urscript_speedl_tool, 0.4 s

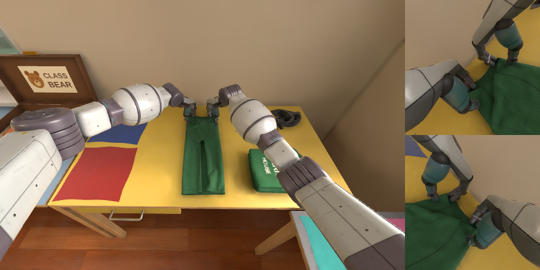R 62 661 737, 0 100 0, -37 0 93, 34, tips 21 30 153, 30 85 154, 6 85 154. L -73 661 737, 1 100 0, -37 0 -93, 34, tips 21 -31 153, 30 -85 155, 6 -86 155. Base. Head 0 48. Camera 1424, 0 74 67, 100 0 0

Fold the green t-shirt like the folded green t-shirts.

speedl(in_tool([0.000, -0.009, 0.000, 0.00, 0.00, 0.00]), a=5) # right
rq_move(204) # right
set_thumb([0.000, 0.012, 0.000]) # right
set_index([0.000, -0.013, 0.000]) # right
set_middle([0.000, -0.015, 0.000]) # right
speedl(in_tool([0.003, 0.010, -0.001, 0.00, 0.00, 0.00]), a=5) # left
rq_move(208) # left
set_thumb([0.000, -0.014, 0.000]) # left
set_index([0.000, 0.019, 0.000]) # left
set_middle([0.000, 0.019, 0.000]) # left
set_base([0.000, 0.000, 0.000])
set_head([0.00, 0.00])
